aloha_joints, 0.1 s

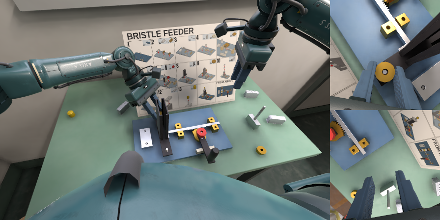R joints 82 65 -64 114 -86 108 -21, 400 -301 981, 0 0 -100, 94 -34 0, 32. L joints 86 13 -99 76 -56 71 -82, 424 -59 858, -40 -41 -82, -71 71 -1, 27. Torso joints 333. Base. Head -12 50. Camera 105 -16 1256, 63 -13 -77, -21 -98 0
[1.501, 0.230, -1.724, 1.318, -0.979, 1.240, -1.424, 0.24, 1.429, 1.131, -1.125, 1.985, -1.495, 1.888, -0.366, 0.29, 0.333, 0.000, 0.000, 0.000, -0.210, 0.871]

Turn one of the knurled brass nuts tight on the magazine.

[1.501, 0.231, -1.725, 1.321, -0.979, 1.238, -1.422, 0.38, 1.429, 1.130, -1.125, 1.985, -1.495, 1.888, -0.366, 0.29, 0.333, 0.000, 0.000, 0.000, -0.210, 0.871]
